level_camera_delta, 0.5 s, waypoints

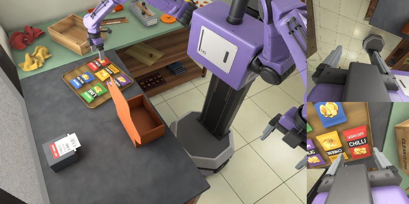R -335 851 1048, -5 100 -4, -62 0 78, 90. L 341 533 264, 0 100 0, -61 0 79, 94. Base. Camera 934, 0 78 62, 100 0 0

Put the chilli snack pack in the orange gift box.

R497534498500500500494 L470516508502517508442 B500500500
